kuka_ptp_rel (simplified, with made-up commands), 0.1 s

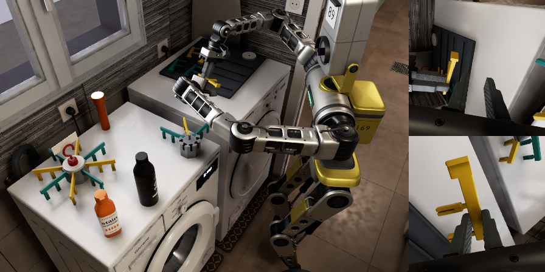R joints 115 59 -106 98 -73 69 -100, 506 -242 1086, 29 31 -90, 62 66 43, 16. L joints 91 6 -82 53 133 -77 16, 496 -109 1091, -30 -71 -63, 32 55 -77, 24. Torso joints 429. Base. Camera 401 1005 1915, 6 -72 -69, -100 -9 0

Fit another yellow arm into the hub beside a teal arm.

R: PTP_REL {A1 -1.04, A2 -1.06, A3 1.05, A4 -0.63, A5 1.43, A6 -0.26, A7 -3.32}
R: GRIP(0.3)
L: PTP_REL {A1 -1.02, A2 -0.20, A3 0.93, A4 0.81, A5 0.54, A6 1.12, A7 0.13}
